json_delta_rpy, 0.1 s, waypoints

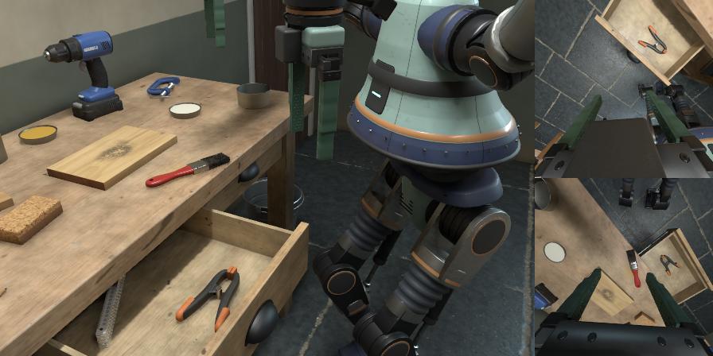R 457 -127 433, 0 0 -100, 0 100 0, 80. L 442 339 404, 0 0 -100, 0 -100 0, 80. Camera 658 835 644, -27 -83 -49, -95 31 -1

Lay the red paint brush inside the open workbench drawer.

{"right": {"position": {"x": 6.3, "y": 3.2, "z": -10.0}, "rotation": {"roll": 1.4, "pitch": -2.2, "yaw": -10.3}}, "left": {"position": {"x": 0.0, "y": -0.1, "z": 0.0}}}
